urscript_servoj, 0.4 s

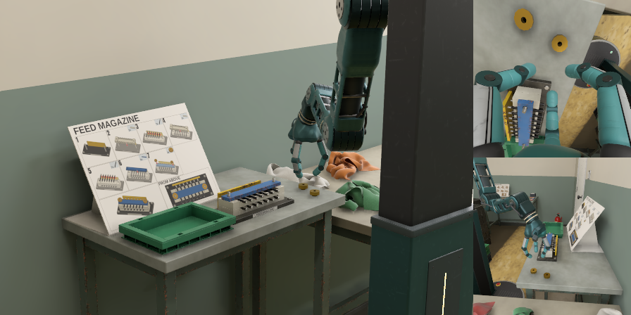R joints 32 17 89 13 -69 160, 485 -222 84, -1 1 -100, -98 21 1, 46, tips 0 -35 153, 26 15 153, -26 15 153. Torso joints 836. Base. Camera -1050 1246 707, 76 -60 -27, -62 -78 0
servoj([0.5514, 0.3030, 1.5551, 0.2299, -1.2054, 2.7975])
rq_move(175)
set_thumb([0.000, -0.035, 0.153])
set_index([0.026, 0.015, 0.153])
set_middle([-0.026, 0.015, 0.153])
set_torso([0.836])
set_base([0.000, 0.000, 0.0000])

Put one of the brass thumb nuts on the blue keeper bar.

servoj([0.6118, 0.3413, 1.3962, 0.2426, -1.0870, 2.7597])
rq_move(182)
set_thumb([0.000, -0.029, 0.153])
set_index([0.025, 0.015, 0.153])
set_middle([-0.025, 0.015, 0.153])
